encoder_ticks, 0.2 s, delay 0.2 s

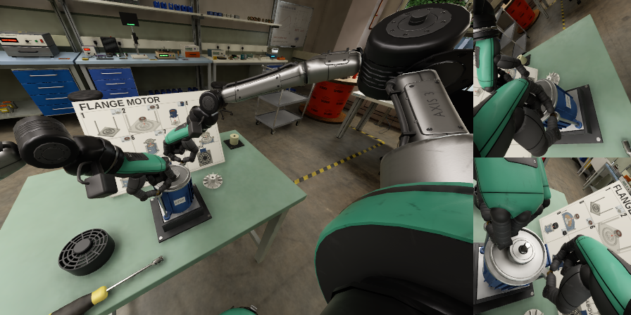R joints -40 136 39 105 124 -30 -14, 525 -132 162, -1 -1 -100, 63 77 -2, 0, tips 17 35 107, 19 55 108, 7 43 68, -10 40 61, -21 40 55. L joints 84 34 -74 110 80 -65 2, 438 -44 162, 1 1 -100, -30 95 1, 0, tips 17 -35 106, 19 -55 108, 6 -43 68, -10 -40 60, -21 -40 55. Torso joints 231. Base. Head -33 32. Camera 136 -50 493, 62 -47 -63, -55 -83 8
1589,3600,2493,3247,3463,1701,1889,0,17,35,107,19,55,108,7,43,68,-10,40,61,-21,40,55,3007,2432,1208,3305,2960,1305,2070,0,17,-35,106,19,-55,108,6,-43,68,-10,-40,60,-21,-40,55,231,0,0,2048,1668,2416

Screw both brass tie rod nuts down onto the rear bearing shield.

1719,3726,2355,3334,3185,1795,2490,0,18,43,103,20,48,105,7,43,65,-10,41,58,-21,41,53,2995,2384,1238,3190,3149,1241,1700,0,19,-41,103,20,-49,105,6,-44,64,-10,-41,57,-21,-41,51,229,0,0,2048,1668,2417
